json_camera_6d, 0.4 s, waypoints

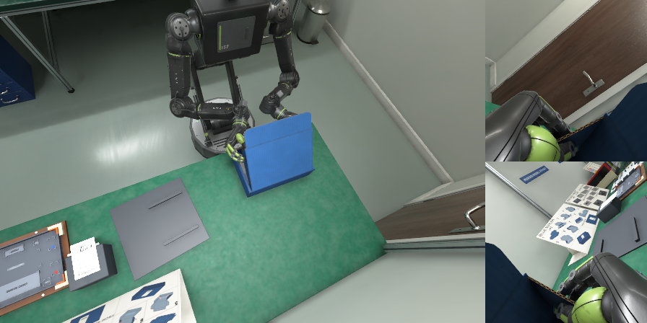R 5 -16 856, 50 81 -29, -86 43 -28, 0, tips 16 39 124, 23 52 125, 4 52 125, -13 50 121, -27 56 109. L 264 -103 921, 25 90 -36, -96 19 -20, 0, tips 16 -39 124, 18 -52 126, 4 -53 125, -13 -51 121, -28 -55 108. Base. Camera 1740, 10 -38 -92
{"right": {"position": [0.005, -0.016, 0.856], "rotation": [0.104, -0.389, -0.915, -0.858, 0.430, -0.280], "gripper": 0.000, "thumb": [0.016, 0.039, 0.124], "index": [0.023, 0.052, 0.125], "middle": [0.004, 0.052, 0.125], "ring": [-0.013, 0.050, 0.121], "little": [-0.027, 0.056, 0.109]}, "left": {"position": [0.264, -0.103, 0.921], "rotation": [0.111, -0.395, -0.912, -0.962, 0.189, -0.199], "gripper": 0.000, "thumb": [0.016, -0.039, 0.124], "index": [0.018, -0.052, 0.126], "middle": [0.004, -0.053, 0.125], "ring": [-0.013, -0.051, 0.121], "little": [-0.028, -0.055, 0.108]}, "base": [0.000, 0.000, 0.000]}

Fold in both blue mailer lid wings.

{"right": {"position": [0.008, -0.015, 0.860], "rotation": [0.112, -0.379, -0.919, -0.852, 0.440, -0.285], "gripper": 0.000, "thumb": [0.016, 0.037, 0.124], "index": [0.023, 0.054, 0.125], "middle": [0.004, 0.054, 0.125], "ring": [-0.013, 0.053, 0.121], "little": [-0.027, 0.058, 0.109]}, "left": {"position": [0.261, -0.099, 0.924], "rotation": [0.114, -0.381, -0.918, -0.964, 0.181, -0.195], "gripper": 0.000, "thumb": [0.019, -0.076, 0.103], "index": [0.018, -0.025, 0.110], "middle": [0.005, -0.043, 0.119], "ring": [-0.012, -0.049, 0.120], "little": [-0.027, -0.055, 0.108]}, "base": [0.000, 0.000, 0.000]}
